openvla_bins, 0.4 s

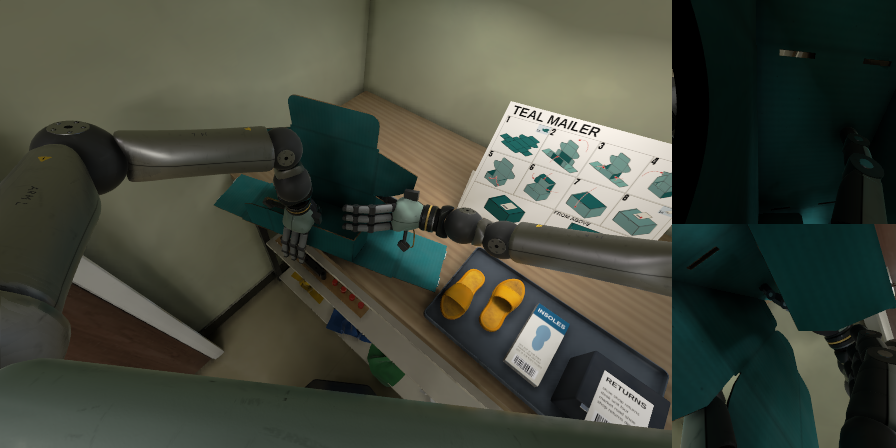R 64 -49 693, -89 -23 40, -46 44 -77, 126, tips 0 -76 144, 23 79 143, 0 80 143, -23 80 143. L -82 24 776, 3 46 89, 40 -82 41, 126, tips 0 76 144, 23 -74 146, 0 -74 147, -23 -74 147. Base. Head 6 54. Camera 1481, 0 -58 -81

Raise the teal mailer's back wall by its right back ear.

127 129 128 128 128 126 255 128 129 129 128 128 128 128 128 128 128 128 128 128 128 128 128 128 128 237 128 128 128 128 128 128 128 128 128 128 128 128 128 128 128 128 128
